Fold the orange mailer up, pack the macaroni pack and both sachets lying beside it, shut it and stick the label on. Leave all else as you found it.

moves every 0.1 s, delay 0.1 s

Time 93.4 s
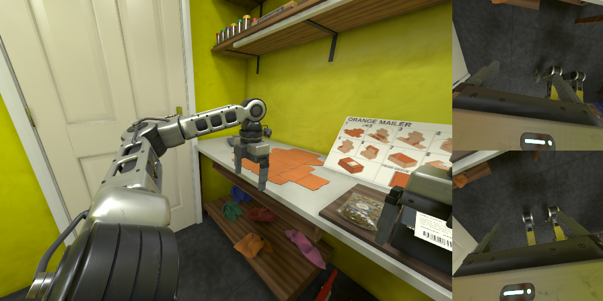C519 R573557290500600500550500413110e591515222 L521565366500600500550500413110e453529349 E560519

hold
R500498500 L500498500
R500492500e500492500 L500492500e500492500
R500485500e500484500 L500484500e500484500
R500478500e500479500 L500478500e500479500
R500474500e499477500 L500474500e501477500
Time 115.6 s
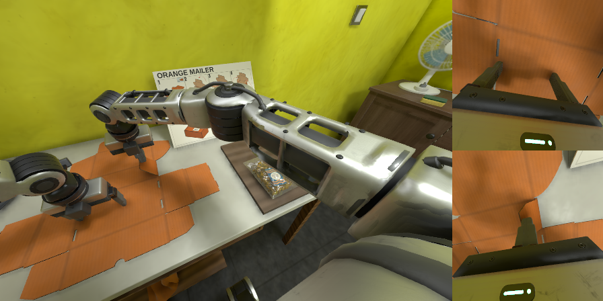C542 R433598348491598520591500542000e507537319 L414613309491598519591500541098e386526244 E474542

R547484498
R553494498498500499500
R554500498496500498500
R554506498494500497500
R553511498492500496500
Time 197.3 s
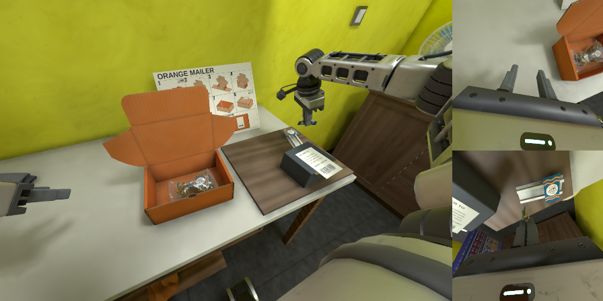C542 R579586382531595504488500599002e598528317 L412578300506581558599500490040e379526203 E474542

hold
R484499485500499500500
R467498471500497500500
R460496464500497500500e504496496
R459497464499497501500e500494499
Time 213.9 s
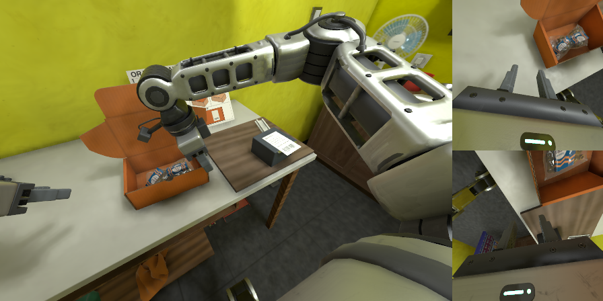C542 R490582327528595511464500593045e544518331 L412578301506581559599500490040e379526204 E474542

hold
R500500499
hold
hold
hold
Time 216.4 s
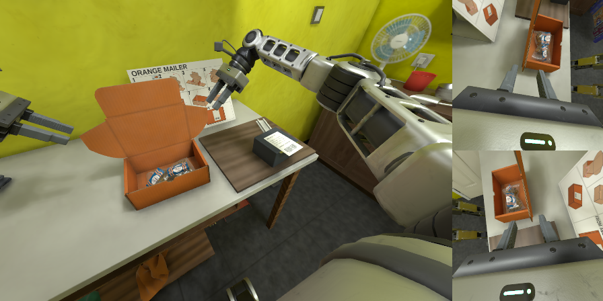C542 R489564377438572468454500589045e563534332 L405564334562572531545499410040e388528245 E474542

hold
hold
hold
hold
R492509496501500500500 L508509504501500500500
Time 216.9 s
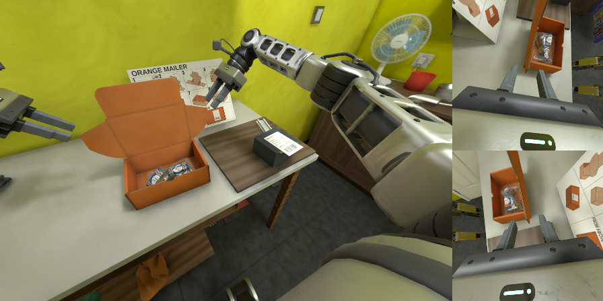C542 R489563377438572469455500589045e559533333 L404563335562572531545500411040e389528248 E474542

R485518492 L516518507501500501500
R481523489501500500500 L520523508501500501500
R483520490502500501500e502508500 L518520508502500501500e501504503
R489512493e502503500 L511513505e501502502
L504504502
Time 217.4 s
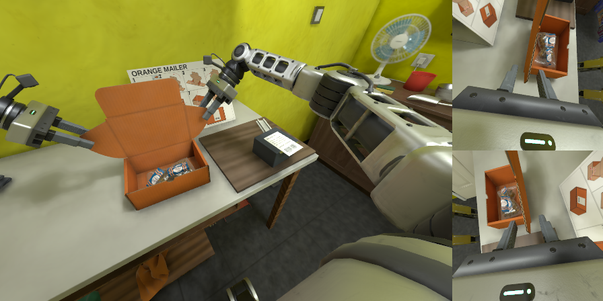C542 R481572373437572470455497589045e560538333 L412573338561572533545502411040e389531249 E474542

R500501500
hold
R500500500500500500460 L500500500500500500460
R500500500500500500460 L500500500
R500500500500500500460
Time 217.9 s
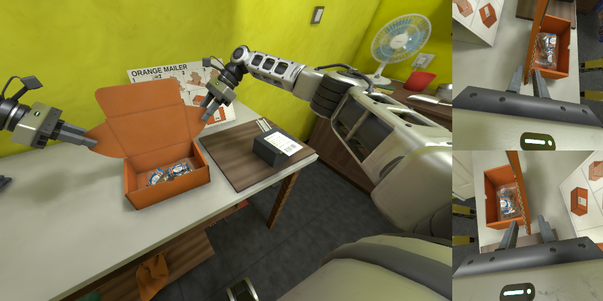C542 R481573373437572470455497589025e560538333 L413573339561572533545503411007e389531249 E474542

hold
R500500500500501500500 L500500500500499500500
R501500497501508500500 L501500497501492500500
R503500494501515501500 L503500494502485500500
R504501491501519502500 L505500492502481500500
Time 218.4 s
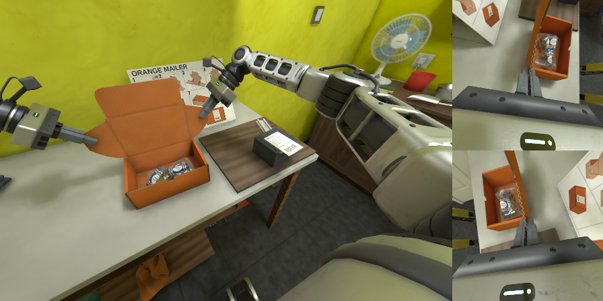C542 R481573372434572478465496594002e568538332 L413573337557572540555504416002e386530243 E474542

R503501491501519502500 L505501492502481500500
R503500491501519502500 L506501492502481500500
R502501491501519502500 L506501493502481500500e494485478
R501501491500519502500 L506501493501481500500
R501501491500519501500 L506501494501481499500
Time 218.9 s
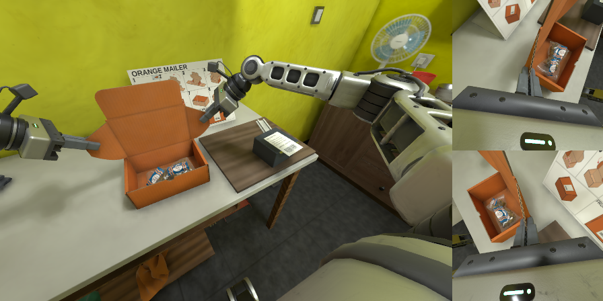C542 R482574367428569505500493600002e583537327 L417573334539569561580507440002e382525230 E474542

R500501491500519501500e514489493 L507502495501480499500
R500501491500519502500e512490494 L507502495502481500500
R499501491500518502500e506492496 L508502495501482500500e505481500
R499501492500517502500 L507502496501483499500e502495502
R498502492500517502500 L507502497501483499500e500505504
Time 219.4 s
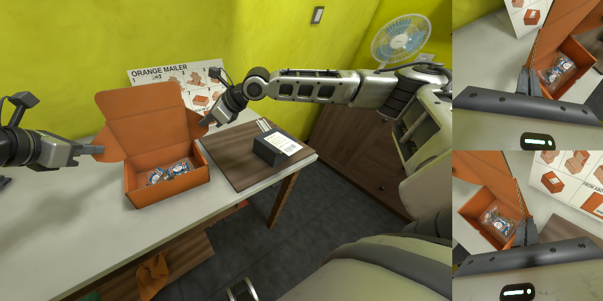C542 R482574362431566530533492594002e589533324 L421574331517566573595507471002e383515228 E474542

R497502492500518502500 L508503498501482499500e499509507
R496502492500518502500 L508503498502481499500e501510512
R496502492500518502500 L509503499502481499500
R495502493500519503500 L509503499502481498500
R495502493500519503500 L509502500502482498500
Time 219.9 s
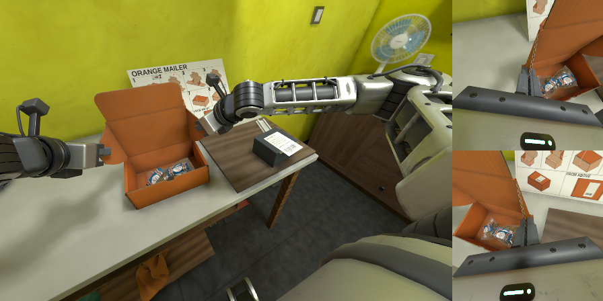C542 R481574358441562551561494579002e586534325 L425574330495562578600506502002e383520232 E474542

R494502494499518503500 L508502500502482498500
R494502494499518503500 L508502501502482498500
R494502494500518503500 L509502502502481498500e516501531
R494502494500518504500 L509502502502482498500e517501530
R497505493505512505500 L507506498507487501500e513506523
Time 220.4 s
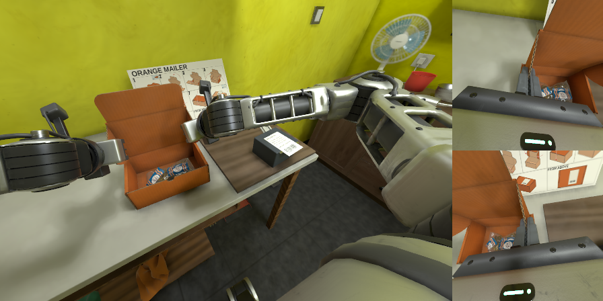C542 R478575355458559569585498553002e573538330 L429575330470559575593502536002e389522246 E474542

R501509491511505507500 L506510493512495505500
R504513490516501508500 L505513490516500508500
R505514490517500508500e501522497 L505514490516501509500
R504515491517499508500e500520497 L505515492516500509500
R504515492516499508500 L505515492516500508500
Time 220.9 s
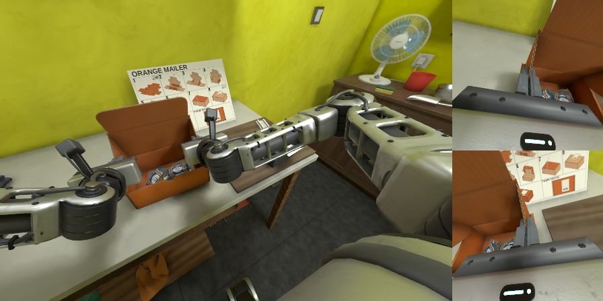C542 R479580350457534584589499546002e569547331 L432580327459534585590501543002e393530255 E474542

R502511494511500506500 L503512494511500506500
R501505497504500502522
L500502500500500500500
R500500500 Le500496501
hold
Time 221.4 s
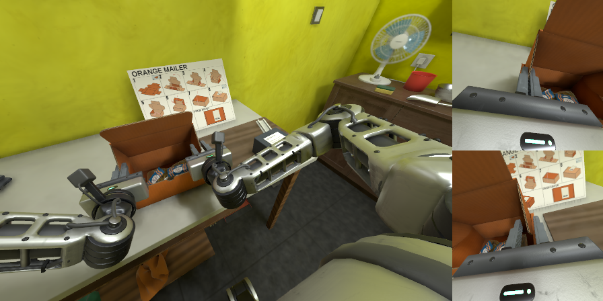C542 R480584348455519587589499546024e568554329 L433583325457518588590501544002e396538259 E474542

R500500500500500500500
R507498486
R516496467e503506498
R507487465501498498500e494502501
R486476476503495496500e481494506
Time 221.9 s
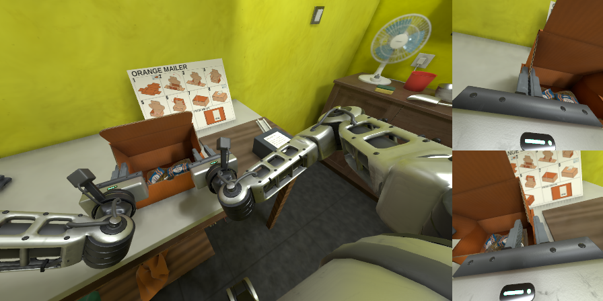C542 R484582340454519587588499547024e569555329 L433583325457518588590501544002e396537259 E474542

R471468483505493495500e472487509
R468466484505492495500e470484508
R469465484505491495500e473480507
R470465484506489495500
R471464484507488495500
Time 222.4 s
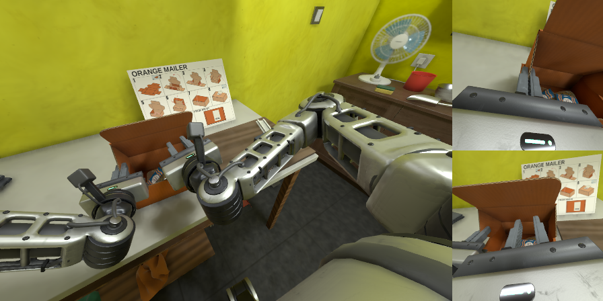C542 R469565330444516581580487558024e556549332 L433583325457518588590501544002e396537259 E474542

R473464485507488494500
R477462485506487494500e492468502
R482461486506486493500
R487460488506486492500
R492461491506486491531
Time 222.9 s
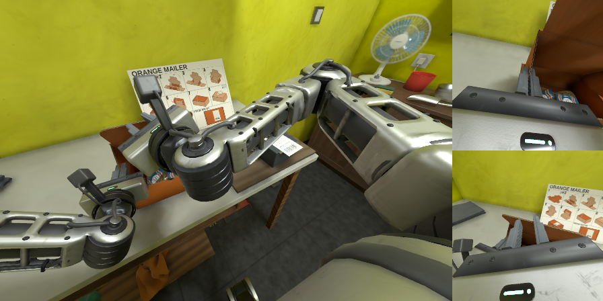C542 R457545322428515568562470573024e550534333 L433583325457518588590501544002e396537259 E474542

R496472494515487485500e517465495
R499488498530489475500e510463493
R500498500539490469500e504464491
R500501501542491468500
R500501501542491468500e499464487
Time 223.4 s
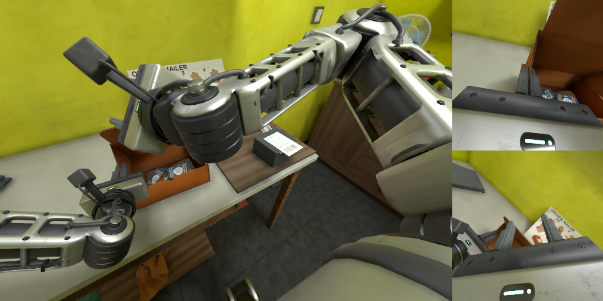C542 R456536320421518559525421556055e556516331 L433583325457518588590501544002e396537259 E474542

R500501500541491468500
R500500500529493477500
R500500501513497490500
R500500501
hold
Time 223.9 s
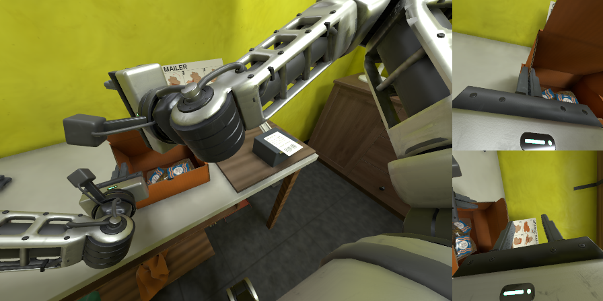C542 R456535320422517560486402510055e555502325 L433583325457518588590501544002e396537259 E474542

hold
R492502506
R482504514e490503502
R475506519500499500500e487504503
R474506520e486506503
R482507513
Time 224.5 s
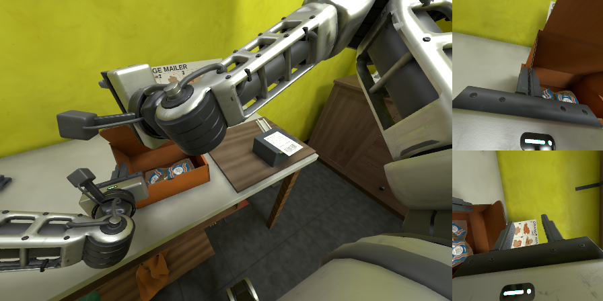C542 R448537326421517559486402510055e550504326 L433583325457518588590501544002e396537259 E474542

R494510503
R503512494
R506514490
R506517489
R506520489
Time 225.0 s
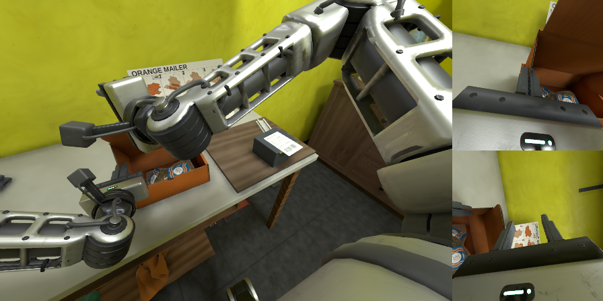C542 R446542325421517559486401510054e547508328 L433583325457518588590501544002e396537259 E474542

R505524490
R504525493e491512504
R501522497496500495500
R498516502492501489500 L500501500
R497512504490503486500
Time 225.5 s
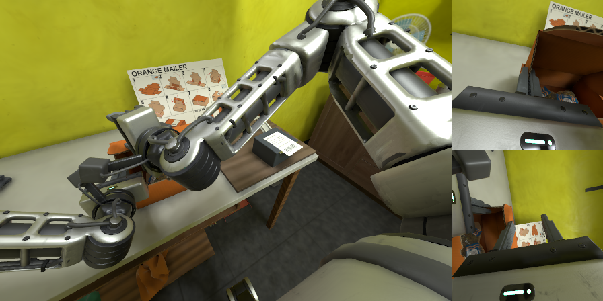C542 R448552321421520558484402512054e544511329 L433583325457518588590501544002e396537259 E474542

R497512505489505486500
R497513505488506486500
R498512506488507486500
R498513506488508487500
R498512507489510488500
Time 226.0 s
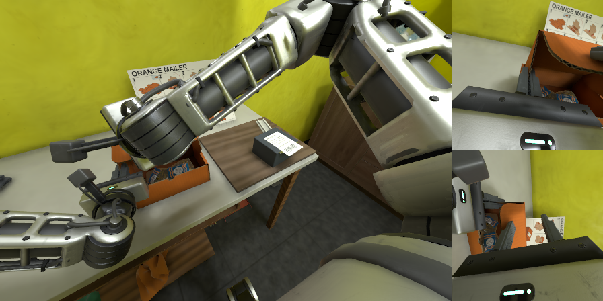C542 R447557323435550557463413533054e541505326 L433583325457518588590501544002e396537259 E474542

R499512507489511489500e484494494
R499511507489511489500e484496494
R500511508489512490500e485500496
R500511508489513492500e485503497
R500511508489513493500
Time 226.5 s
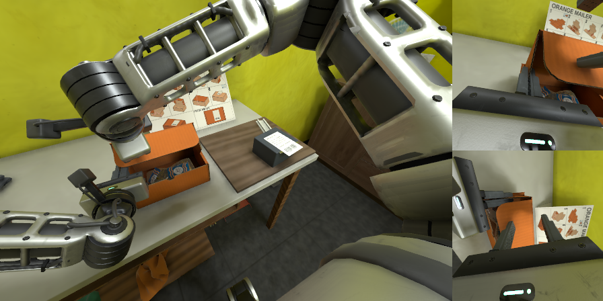C542 R446563326460574554456433560055e531503323 L433583325457518588590501544002e396537259 E474542

R500511508489513493500 L500501500499500499522
R501508506492510495500
hold
R500502501499501500500
R500501501
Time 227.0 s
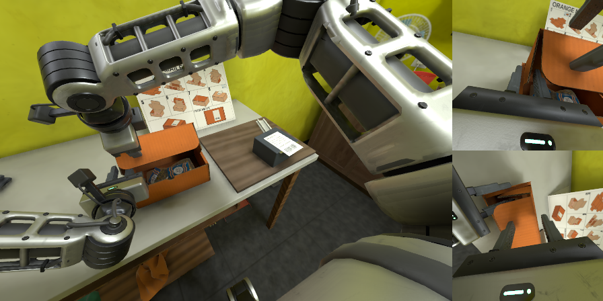C542 R446566328475584548461445574055e527505322 L433584325457519588590501544024e396537259 E474542

L507498486
L516497466e504506504
L501495464496499496500
L473493477492498490500
L459493493489499486500e464473444
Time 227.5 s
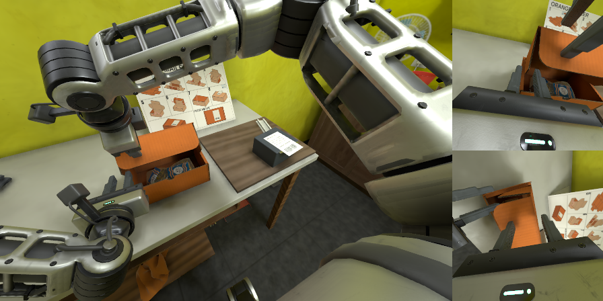C542 R446566328475584548461446575055e527505322 L434582313457524587590499544024e391536252 E474542

L465495505488501484500e472472446
L474497515488502484500e483478458
L478498521488503485500e491482470
L481499524488503485500
L483499525488503485500
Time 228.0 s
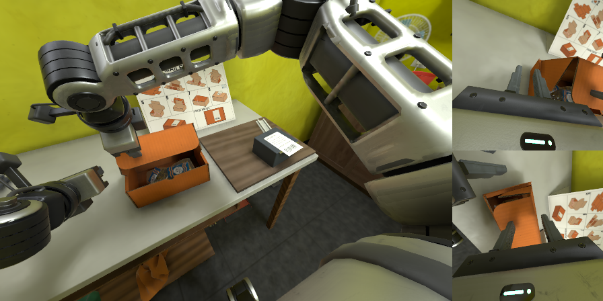C542 R446566328475584548462446575055e527505322 L419580318468550580588485544024e382526234 E474542

L485501525488504485500
L487502525488504484500
L490504526488504484500
L494507527489505485500e509489518
L497510527489507486500e510496523
